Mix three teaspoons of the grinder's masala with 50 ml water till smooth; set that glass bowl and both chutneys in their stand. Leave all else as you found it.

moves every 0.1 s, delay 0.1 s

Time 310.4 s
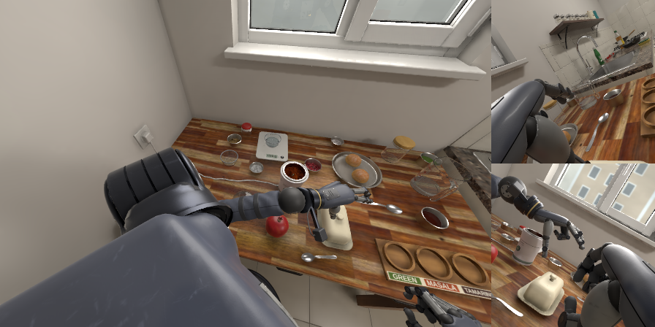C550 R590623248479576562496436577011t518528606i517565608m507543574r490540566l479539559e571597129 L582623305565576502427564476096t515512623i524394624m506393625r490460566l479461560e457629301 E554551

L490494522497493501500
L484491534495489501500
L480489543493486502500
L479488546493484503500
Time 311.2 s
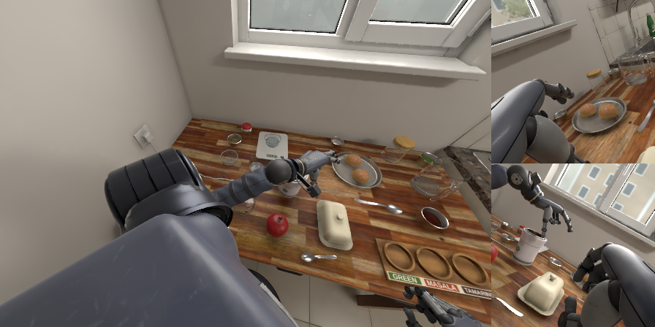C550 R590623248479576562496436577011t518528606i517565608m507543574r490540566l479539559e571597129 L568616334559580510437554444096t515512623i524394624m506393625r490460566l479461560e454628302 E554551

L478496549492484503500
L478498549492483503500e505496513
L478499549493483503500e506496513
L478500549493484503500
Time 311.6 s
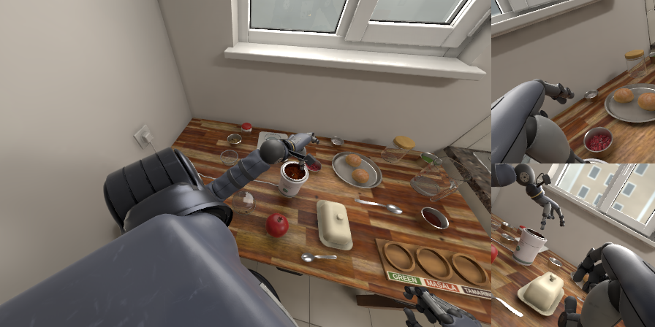C550 R590623248479576562496436577011t518528606i517565608m507543574r490540566l479539559e571597129 L557614358552584514453542422096t515512623i524394624m506393625r490460566l479461560e456627307 E554551

L479502548493484503500
L479506548493484503500
L480510547493485503500
L480514545494485503500
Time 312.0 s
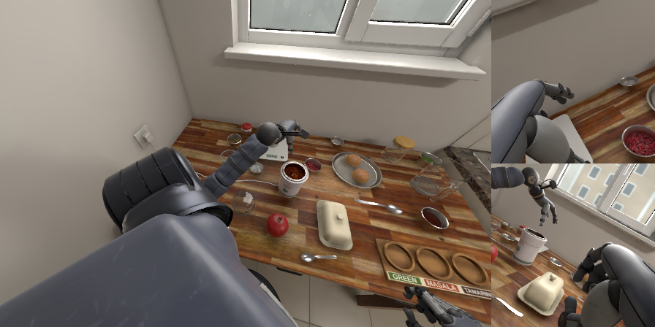C550 R590623248479576562496436577011t518528606i517565608m507543574r490540566l479539559e571597129 L548616379544588516472531409096t515512623i524394624m506393625r490460566l479461560e460625313 E554551

L480517544494485502500
L481522543494485502500
L482525543494486503500
L481527542494486503500e509493514
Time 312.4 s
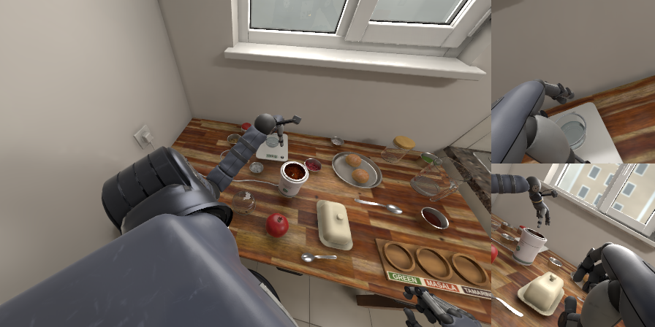C550 R590623248479576562496436577011t518528606i517565608m507543574r490540566l479539559e571597129 L539625398538591516492521403096t515512623i524394624m506393625r490460566l479461560e465623317 E554551

L482526541494486502500
L485521534495489502500
L489515523497492502500
L494508512499496501500
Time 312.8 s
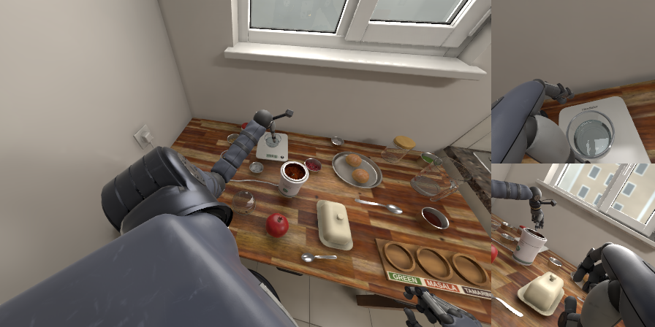C551 R590623248479576562496436577011t518528606i517565608m507543574r490540566l479539559e571597129 L532635414532594514508512401096t515512623i524394624m506393625r490460566l479461560e469619323 E554551

hold
hold
hold
hold
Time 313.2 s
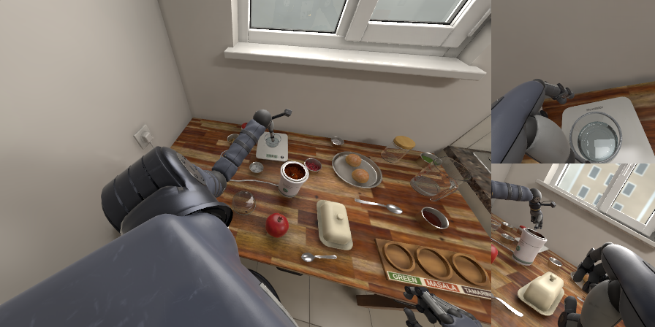C550 R590623248479576562496436577011t518528606i517565608m507543574r490540566l479539559e571597129 L531636416532594514510511401096t515512623i524394624m506393625r490460566l479461560e470619324 E554551

hold
L501500499
hold
hold
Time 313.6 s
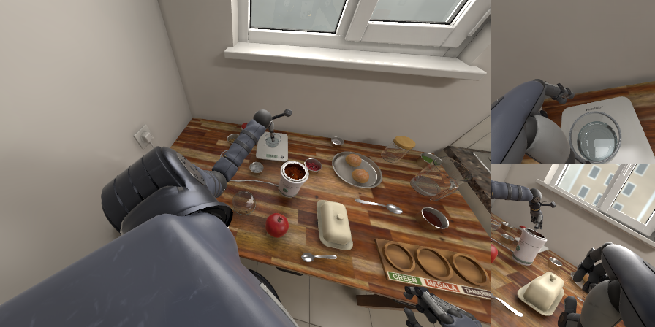C550 R590623248479576562496436577011t518528606i517565608m507543574r490540566l479539559e571597129 L531636416532594514510511401096t515512623i524394624m506393625r490460566l479461560e470619324 E554551

hold
hold
hold
hold
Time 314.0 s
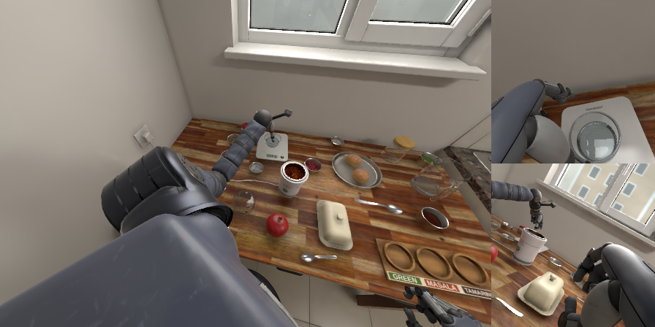C550 R590623248479576562496436577011t518528606i517565608m507543574r490540566l479539559e571597129 L531636416532594514510511401096t515512623i524394624m506393625r490460566l479461560e470619324 E554551

hold
hold
hold
hold
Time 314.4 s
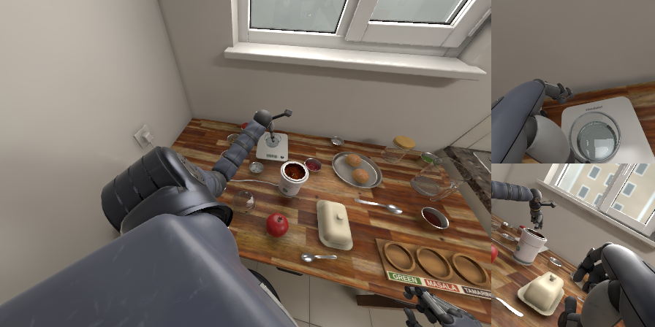C550 R590623248479576562496436577011t518528606i517565608m507543574r490540566l479539559e571597129 L531636416532594514510511401096t515512623i524394624m506393625r490460566l479461560e470619324 E554551

hold
hold
hold
hold
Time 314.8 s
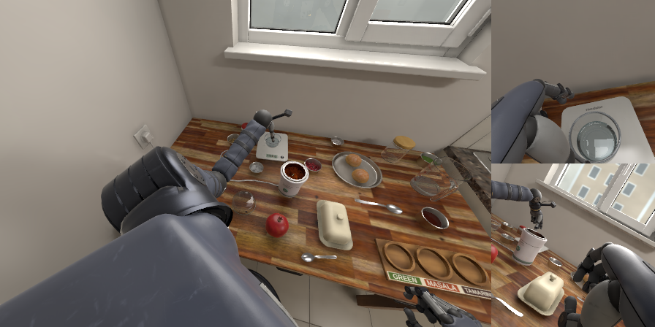C550 R590623248479576562496436577011t518528606i517565608m507543574r490540566l479539559e571597129 L531636416532594514510511401096t515512623i524394624m506393625r490460566l479461560e470619324 E554551

hold
hold
hold
hold
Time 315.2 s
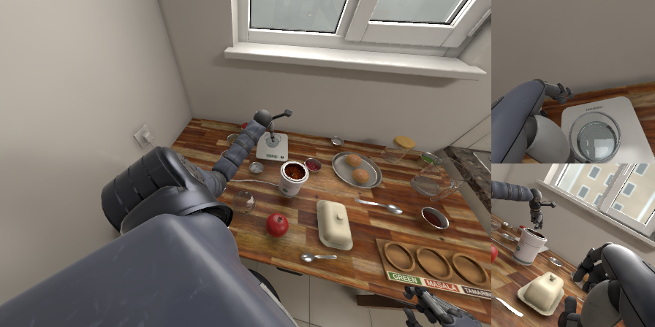C550 R590623248479576562496436577011t518528606i517565608m507543574r490540566l479539559e571597129 L531636416532594514510511401096t515512623i524394624m506393625r490460566l479461560e470619324 E554551

hold
hold
hold
hold
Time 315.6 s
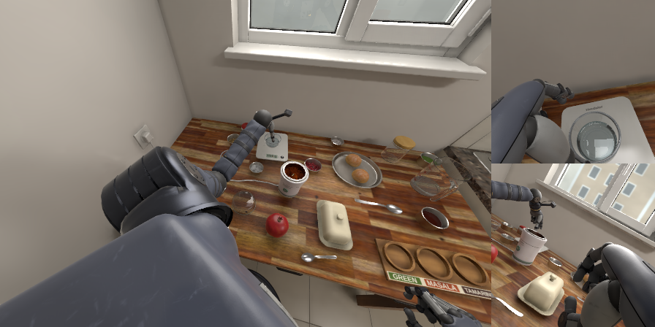C550 R590623248479576562496436577011t518528606i517565608m507543574r490540566l479539559e571597129 L531636416532594514510511401096t515512623i524394624m506393625r490460566l479461560e470619324 E554551

hold
hold
hold
hold
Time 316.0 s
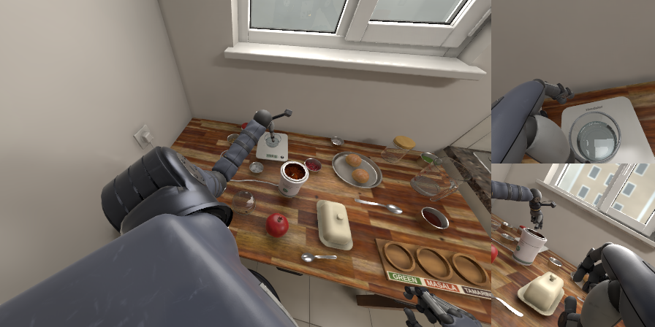C550 R590623248479576562496436577011t518528606i517565608m507543574r490540566l479539559e571597129 L531636416532594514510511401096t515512623i524394624m506393625r490460566l479461560e470619324 E554551

hold
hold
hold
hold
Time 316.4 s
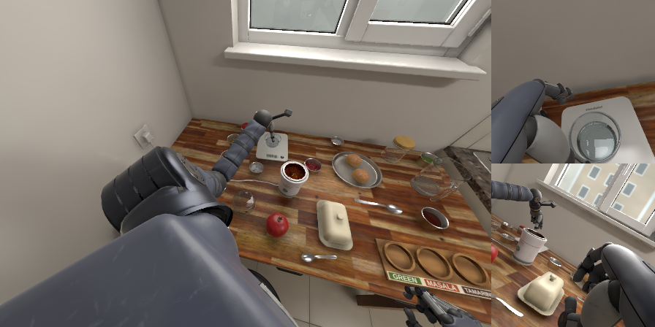C550 R590623248479576562496436577011t518528606i517565608m507543574r490540566l479539559e571597129 L531636416532594514510511401096t515512623i524394624m506393625r490460566l479461560e470619324 E554551

hold
hold
hold
hold
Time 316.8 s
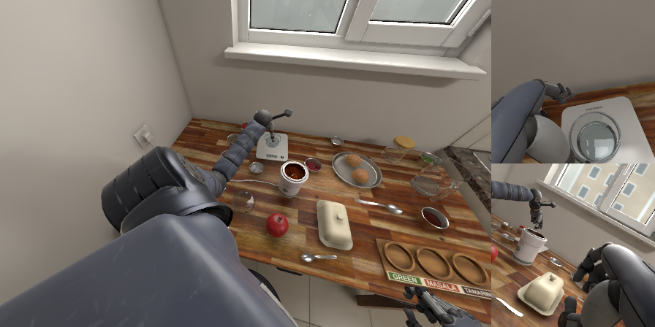C550 R590623248479576562496436577011t518528606i517565608m507543574r490540566l479539559e571597129 L531636416532594514510511401096t515512623i524394624m506393625r490460566l479461560e470619324 E554551

hold
hold
hold
hold
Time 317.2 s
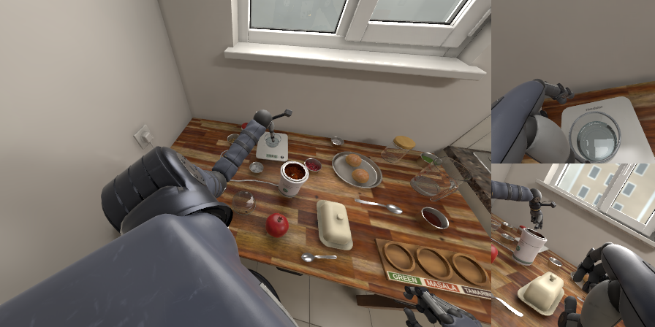C550 R590623248479576562496436577011t518528606i517565608m507543574r490540566l479539559e571597129 L531636416532594514510511401096t515512623i524394624m506393625r490460566l479461560e470619324 E554551

hold
hold
hold
hold
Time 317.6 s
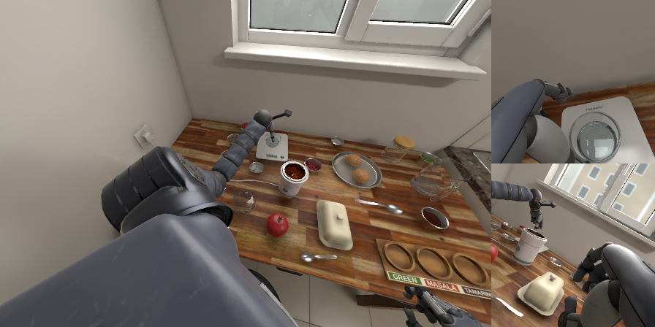C550 R590623248479576562496436577011t518528606i517565608m507543574r490540566l479539559e571597129 L531636416532594514510511401096t515512623i524394624m506393625r490460566l479461560e470619324 E554551

hold
hold
hold
hold
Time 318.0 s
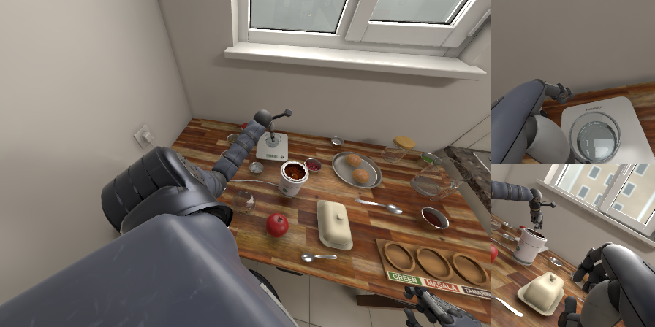C550 R590623248479576562496436577011t518528606i517565608m507543574r490540566l479539559e571597129 L531636416532594514510511401096t515512623i524394624m506393625r490460566l479461560e470619324 E554551

hold
hold
hold
hold
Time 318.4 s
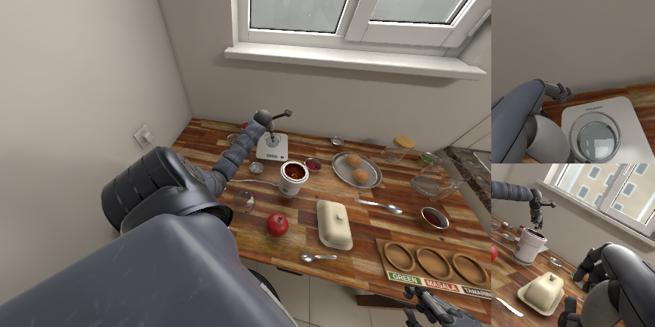C550 R590623248479576562496436577011t518528606i517565608m507543574r490540566l479539559e571597129 L531636416532594514510511401096t515512623i524394624m506393625r490460566l479461560e470619324 E554551

hold
hold
hold
hold
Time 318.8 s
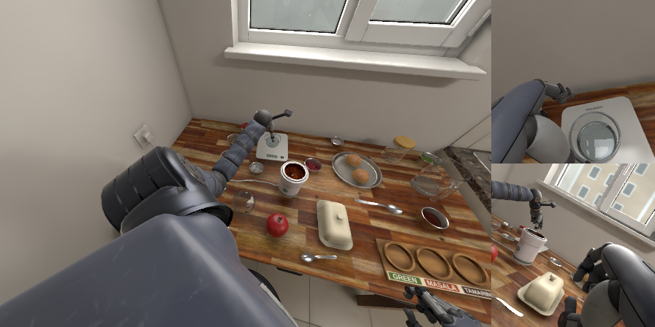C550 R590623248479576562496436577011t518528606i517565608m507543574r490540566l479539559e571597129 L531636416532594514510511401096t515512623i524394624m506393625r490460566l479461560e470619324 E554551

hold
hold
hold
hold
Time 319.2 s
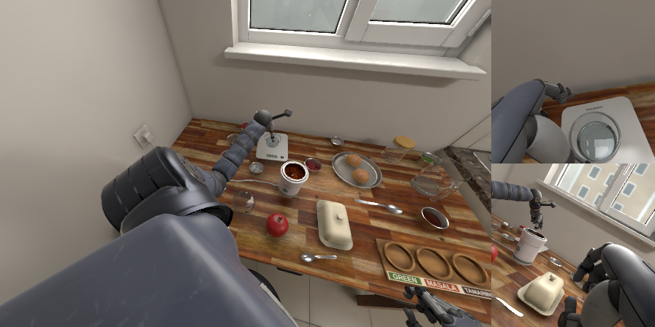C550 R590623248479576562496436577011t518528606i517565608m507543574r490540566l479539559e571597129 L531636416532594514510511401096t515512623i524394624m506393625r490460566l479461560e470619324 E554551

hold
hold
hold
hold
